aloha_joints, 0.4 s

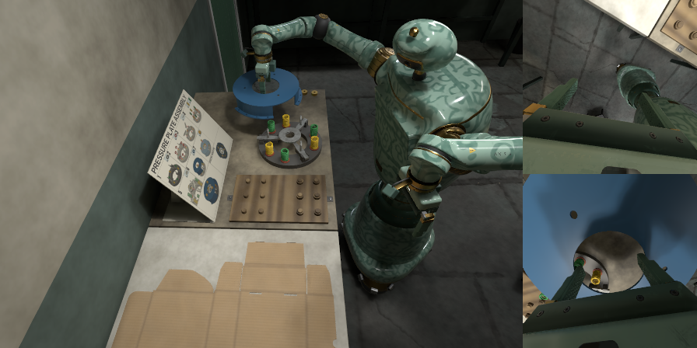R joints 123 57 -98 88 -122 123 9, 542 -364 159, 0 0 -100, -35 -94 0, 94. L joints 43 136 -14 134 164 -96 50, 286 377 220, 0 0 -100, 0 -100 0, 110. Torso joints 237. Base. Camera 661 785 925, -3 -66 -75, -99 14 -8
[0.752, 2.381, -0.237, 2.333, 2.863, -1.675, 0.874, 1.00, 2.143, 0.988, -1.714, 1.540, -2.130, 2.144, 0.164, 0.86, 0.237, 0.000, 0.000, 0.000]

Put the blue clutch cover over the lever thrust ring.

[0.761, 2.380, -0.247, 2.336, 2.860, -1.676, 0.872, 1.00, 2.128, 0.906, -1.623, 1.704, -2.103, 2.183, 0.456, 1.00, 0.238, 0.000, 0.000, 0.000]
